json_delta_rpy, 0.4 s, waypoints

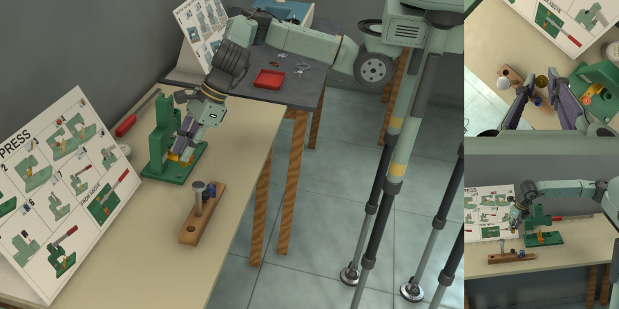R 631 466 162, 34 30 -89, 65 -76 -1, 23. Base. Camera 299 1324 788, 20 -80 -57, -96 -27 4

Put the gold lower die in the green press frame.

{"arm": {"position": {"x": 21.2, "y": -131.8, "z": -14.9}, "rotation": {"roll": -0.7, "pitch": 0.2, "yaw": -28.1}, "grip": 0.00}, "base": {"forward": 0.1, "left": 0.2, "turn_left": 0.0}}
